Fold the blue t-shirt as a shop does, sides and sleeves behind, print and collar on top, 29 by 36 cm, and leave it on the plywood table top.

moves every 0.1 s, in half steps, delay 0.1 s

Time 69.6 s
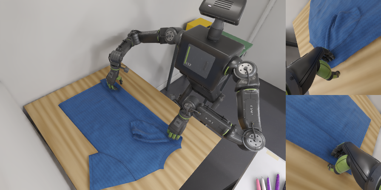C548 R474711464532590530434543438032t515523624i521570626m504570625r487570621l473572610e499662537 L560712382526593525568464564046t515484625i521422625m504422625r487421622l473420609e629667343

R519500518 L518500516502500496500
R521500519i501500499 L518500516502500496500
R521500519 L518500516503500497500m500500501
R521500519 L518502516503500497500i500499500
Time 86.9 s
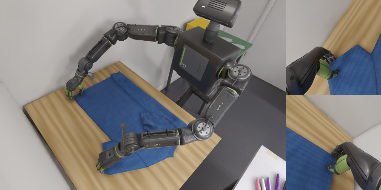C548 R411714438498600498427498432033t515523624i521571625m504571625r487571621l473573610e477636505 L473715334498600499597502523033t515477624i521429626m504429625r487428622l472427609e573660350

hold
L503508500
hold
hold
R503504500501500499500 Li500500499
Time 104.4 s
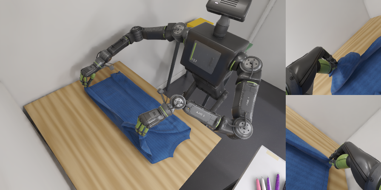C548 R425701451470591472434459437000t515539625i522552626m502550625r487547622l472549609e502656539 L508682363464592483583540539000t514458624i522450626m505450624r487453622l473451609e618663355

R492496500 L485498492499502501500 B491500505
R494496500501502501500 L490496495 B493500504
R497496500 L496498496 B496499503
B498500501
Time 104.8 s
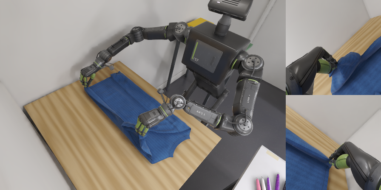C548 R425701451470591472434460437000t515539625i522552626m502550625r487547622l472549609e503657538 L508682363463591482583541539000t514458624i522450626m505450624r487453622l473451609e620662358

R500498500 L499500499
L500498500
hold
L504496502
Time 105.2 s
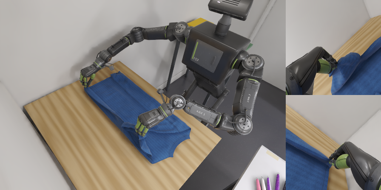C548 R425702451470592473434460437000t515539625i522552626m502550625r487547622l472549609e504657538 L508682363463591482583541539000t514458624i522450626m505450624r487453622l473451609e620662359

hold
hold
hold
hold
R506498503499500501500 L510502507500498503500
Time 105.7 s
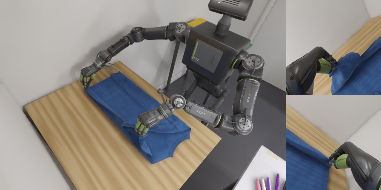C548 R425702451470591473434460437000t515539625i522552626m502550625r487547622l472549609e504657538 L508682363463591482583541539000t514458624i522450626m505450624r487453622l473451609e620662359

R510498505496500504500 L519504518497496506500
R511498506494500505500 L525508523496494507500
R513500507493500507500 L529510525495492510500
R511502509493500507500 L530516526495490510500
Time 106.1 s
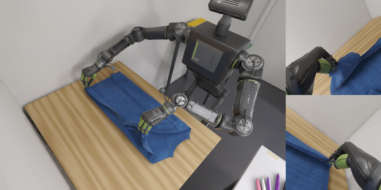C548 R426702452468590470435457438000t515539625i522552626m502550625r487547622l472549609e505657540 L511684366461590480580544540000t514458624i522450626m505450624r487453622l473451609e622665360

R514502509493500507500 L530520529494490508500
R514502509491500508500 L532524531493490510500
R515506510491500508500 L533526532494490511500
R515506508491500508500 L534528531495490510500e516534517
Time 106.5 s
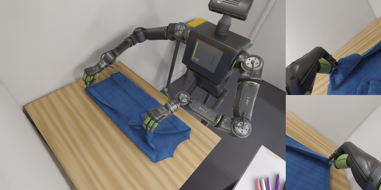C548 R428703454463586465437449441000t515539625i522552626m502550625r487547622l472549609e508660543 L517688372456586473574552544000t514458624i522450626m505450624r487453622l473451609e626673363

R515506508491500508500 L533528529495490510500e515530519
R514506506493500510500 L530532526494490508500
R513506507494500508500 L528532526494492508500
R511508506494500505500 L525532523494492508500
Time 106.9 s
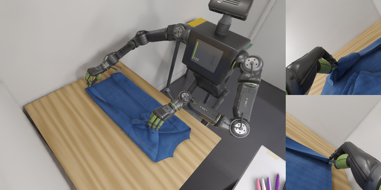C548 R430704456457581460441441445000t515539625i522552626m502550625r487547622l472549609e513667546 L524695378452581466565559547000t514458624i522450626m505450624r487453622l473451609e630681367

R510506505493500507500 L522530520496494507500
R508506506494500505500 L518528516496494504500
R508504506496500504500 L517522512496494504500
R506500503 L510512507
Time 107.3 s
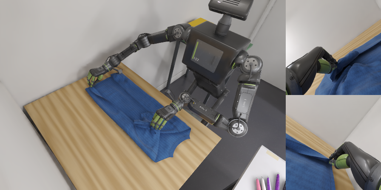C548 R431706457454577456443436448000t515539625i522552626m502550625r487547622l472549609e517673546 L528702382450577460560564548000t514458624i522450626m505450624r487453622l473451609e633687372

hold
hold
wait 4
R501496499
hold
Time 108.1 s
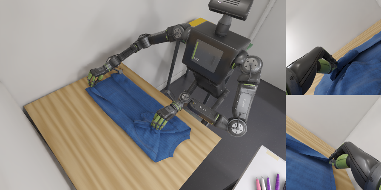C548 R432706458453577456444436448000t515539625i522552626m502550625r487547622l472549609e518674546 L529703383450577459560564548000t514458624i522450626m505450624r487453622l473451609e634688373

R503496500
hold
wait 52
R506498503 L507500504
R507500504 L510502507
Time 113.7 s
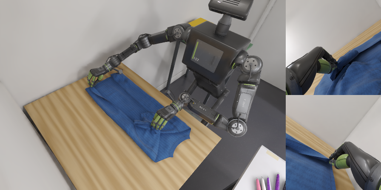C548 R432706458453577456444436448000t515539625i522552626m502550625r487547622l472549609e518674546 L529703383450577459560564548000t514458624i522450626m505450624r487453622l473451609e634688373

R510502507 L512502510501498499500e500502500
R511502509 L514502512e499502501
R511504509 L515502513501498499500e500506506
R513502507 L517506515501496499500e503508509
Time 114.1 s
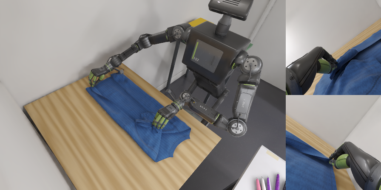C548 R433707459453577456444436448000t515539625i522552626m502550625r487547622l472549609e520675548 L531704385451577460560563549000t514458624i522450626m505450624r487453622l473451609e634689374

R513502507501500501500 L515506516
R511502509 L514504515501498499500
R510504507 L514504512
R508502506 L511502509501498499500
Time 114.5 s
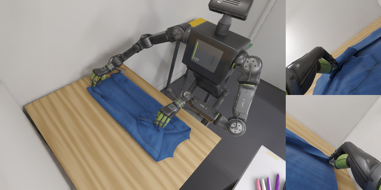C548 R435709461453577457444436448000t515539625i522552626m502550625r487547622l472549609e522676549 L534705388453578460559562551000t514458624i522449626m505450624r487453622l473451609e635691375

hold
hold
hold
hold
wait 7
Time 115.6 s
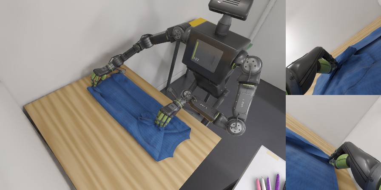C548 R436709462453577457444436448000t515539625i522552626m502550625r487547622l472549609e523676550 L535706389454579460559561552000t514458624i522449626m505450624r487453622l473451609e635691376

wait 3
R504496502 L504498502
Rt505534482i497480491m502495496r500505501l499504501 Lt505469483i497517492m500505497r500495501l499496501
R506494503t502510495i499501499m501508499r500511501l498514502 L506496503t502493495i499497499m499491500r499485502l498486501
R506494503t500487499i499516500m501517501r499521501l500521501 L508496503501500499500t501517500i499483500m500484500r498475502l499480500
R507494504500498497500t500481500i499519499m501514500r500520499l501519500 L510496505t501522500i499480500m500480501r500483499l501480499
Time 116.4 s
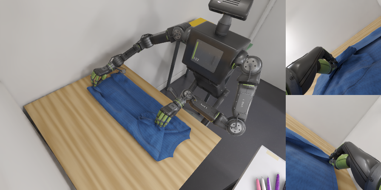C548 R436709462453577457444436448000t515541624i522555627m503555625r487554622l470557610e523676550 L535706390454579460560561552000t514457623i522446626m504445624r487444623l471443610e635691376

R510496505t500477500i499519498m501517500 L508496506t501524501i498480498m500484501r502492498
R510496507t500489500i500509499m500509500r501507499l501506499 L508496506t500511501i499491499m500492501r502495498l501493499
R510496507501500499500t500497500i500502500m500504500 L510496507501500499500t500502501i500498500
R511492509504500496500 L512496510506502495500l500499500
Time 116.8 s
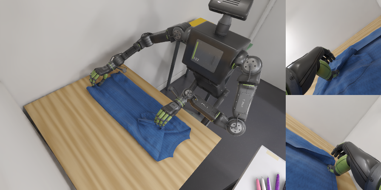C548 R437709463454577456444437447038t515520624i521574625m504572625r487571621l472573610e523674552 L537705391454579460560561552038t515480624i520427624m504428625r488431622l473426609e636692376

R514492512507500493500 L515496513507502493500
R516492517509502492500t500501500i500499500 L518496516507502490500
R519492518509500492500 L521494519507502490500
R521492519509500492500 L521494519507502490500e496498498
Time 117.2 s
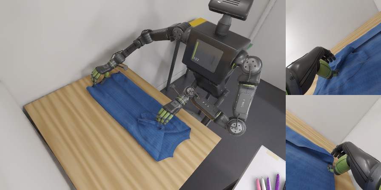C548 R440708466458581460441442444036t515521624i521572625m504572625r488572621l472574609e523670556 L540705393458583464564555554036t515479625i521428625m504427625r488427621l473425609e636692377

R519492518509500492500 L519494518509502492500e494496497
R517490512507500490500e487454515 L517494515507504490500
R513488507510498490500e480444511 L512492510507504490500
R511484503512496489500e470432503 L510488505510506488500
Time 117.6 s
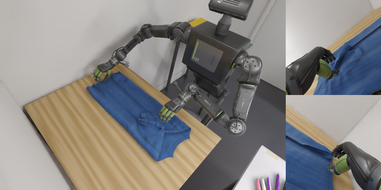C548 R444706470464587466437450440035t515521624i521572625m504572625r488572621l472574609e521661560 L544704398464589471569546555036t515478625i521428625m504427625r488427621l473425609e635691376

R511478498513494488500e468426498 L508484500512508486500
R510472493515494486500 L510478496510508485500
R510466490515494486500 L510472496510508485500
R515460486515494486500 L509468495510508485500
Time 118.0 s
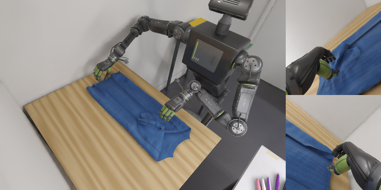C548 R447703469473592473436461434035t515521624i521572625m504572625r488572621l472574609e515647559 L546701398471593478575536555036t515478625i521428625m504427625r488427621l473425609e634689374

R519456482515494486500 L510464493510508485500
R521454475515494486500 L510458490510508485500
R522452471515492486500 L510456490510510485500
R522446465515492486500 L510454488510510485500
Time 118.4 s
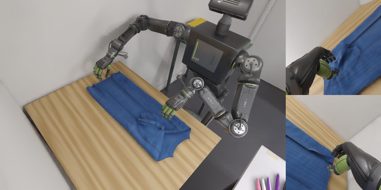C548 R451694465485598483436478427035t515521624i521572625m504572625r488572621l472574609e512644557 L548693397483598488583521552036t515478625i521428625m504427625r488427621l473425609e631685370

R521448467515494486500 L510454485512508486500
R513466479509496492500 L507470490507504490500
R507486493503498497500
hold
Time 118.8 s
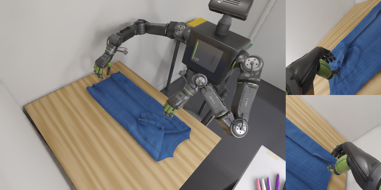C548 R454686460493599491438489423035t515521624i521572625m504572625r488572621l472574609e508649550 L549686395491599495587510548036t515478625i521428625m504427625r488427621l473425609e627680367

hold
hold
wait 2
R501498499
hold
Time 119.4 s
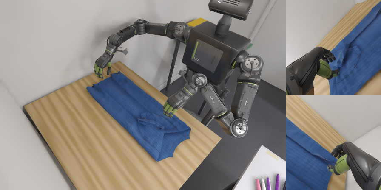C548 R454686460493599491438489423035t515521624i521572625m504572625r488572621l472574609e508649550 L549686395491599495587510549036t515478625i521428625m504427625r488427621l473425609e627680367

R503498500
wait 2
L490500493501496499500
L475500485504490496500
L467500482506486495500
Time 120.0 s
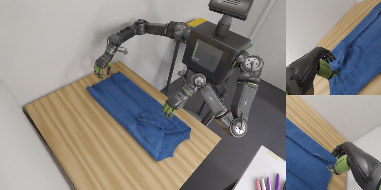C548 R454686460493599491438489423035t515521624i521572625m504572625r488572621l472574609e508649550 L548686394492600495586509551036t515478625i521428625m504427625r488427621l473425609e626680367

L464502479507484493500e463488505
L460506478507482493500
L458508476509480492500
L457510475509478492500
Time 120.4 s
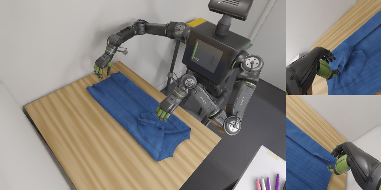C548 R454686460493599491438489423035t515521624i521572625m504572625r488572621l472574609e508650550 L539688390498600500579501561036t515478625i521428625m504427625r488427621l473425609e618677369

L457514475510476490500
L460518478510476490500e460478510
L461522479509476489500e463468502
L465522478507476490500e466466499
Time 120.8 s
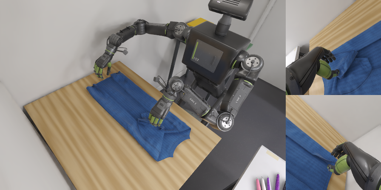C548 R454686460493599491438489423035t515521624i521572625m504572625r488572621l472574609e508649550 L529691385506599509567489574036t515478625i521428625m504427625r488427621l473425609e609675372

L469524479509478492500e470470501
L472528482509480495500e477476502
L476532484506480497500e481482504
L482536487504482499500e486494508
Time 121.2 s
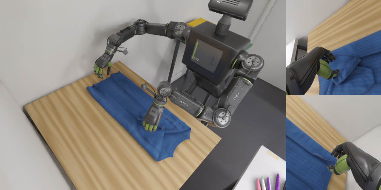C548 R454686460493599491438489423035t515521624i521572625m504572625r488572621l472574609e508649550 L522698381510598516553480583036t515478625i521428625m504427625r488427621l473425609e602668372

L486538488504484499500
L492536491504486499500
L495528494504490499500
L497516497
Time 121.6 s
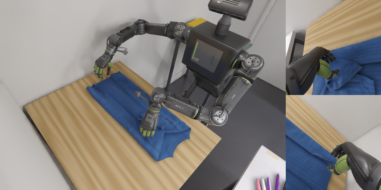C548 R454686460493599491438489423035t515521624i521572625m504572625r488572621l472574609e508649550 L519705379510597521543477587036t515478625i521428625m504427625r488427621l473425609e600668375

L501504499500498500500
L503498500
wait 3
L501496501
hold
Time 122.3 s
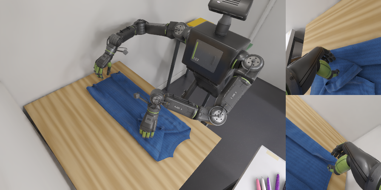C548 R454686460493599491438489423035t515521624i521572625m504572625r488572621l472574609e508649550 L519708378510597522541476588036t515478625i521428625m504427625r488427621l473425609e599669376

hold
hold
L505498509
L509500519
L511502526
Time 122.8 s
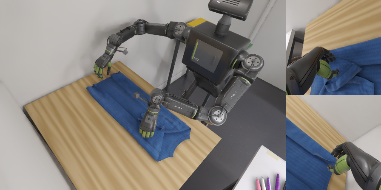C548 R454686460493599491438489423035t515521624i521572625m504572625r488572621l472574609e508649550 L519707379510597522541476588036t515478625i521428625m504427625r488427621l473425609e599669376

L512504530
L513502534e500500500
L513500537e499490493
L514498539e497486491
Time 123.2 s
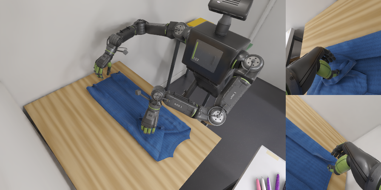C548 R454686460493599491438489423035t515521624i521572625m504572625r488572621l472574609e508649550 L520708385510597522541476588036t515478625i521428625m504427625r488427621l473425609e600670377

L513498543500502500500e496486496
L513498548499502501500e493486498
L514498553499502501500e489486500
L514500553e486484502
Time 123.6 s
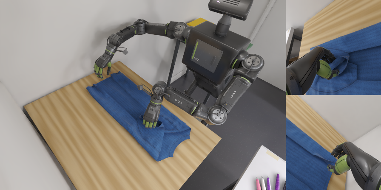C548 R454686460493599491438489423035t515521624i521572625m504572625r488572621l472574609e508649550 L523708394510597521542477588036t515478625i521428625m504427625r488427621l473425609e599668375

L513498551500502500500e484482504
L514498550499502501500e484482504
L517498544499502501500e486482502
L519498537e487476498
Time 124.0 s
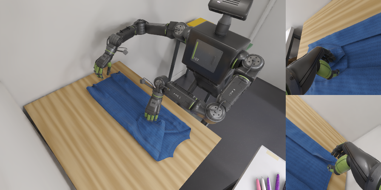C548 R454686460493599491438489423035t515521624i521572625m504572625r488572621l472574609e508649550 L526709407509598520543478588036t515478625i521428625m504427625r488427621l473425609e596664376

L520496533499502501500e490480498
L520492525496506501500e493486498
L521486519493508504500e497490497
L521478516491510505500e495478494
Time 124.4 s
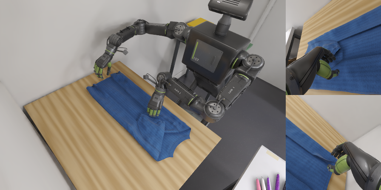C548 R454686460493599491438489423035t515521624i521572625m504572625r488572621l472574609e508650550 L530708414509598518545480587036t515478625i521428625m504427625r488427621l473425609e594660375

L519472515491510505500e490464493
L515470510493510504500e490462493
L513472507494508503500e492466494
L510484505e494480497
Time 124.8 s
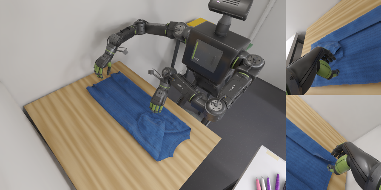C548 R454686460493599491438489423035t515521624i521572625m504572625r488572621l472574609e508649550 L533703417506599511552488584036t515478625i521428625m504427625r488427621l473425609e593654373

L506494503499502501500
hold
hold
R503492500e500492500 L503492500e499496501
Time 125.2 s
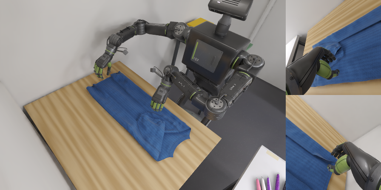C548 R454686460493599491438489423035t515521624i521572625m504572625r488572621l472574609e508650550 L534702417505599509554490583036t515478625i521428625m504427625r488427621l473425609e593651373

R503480500e500480500 L503480500e499482501
R503464500e499466499 L501466499e499468501
R503456500e499462499 L501458499e497460503
R503460500e500464500 L503462500e497462503
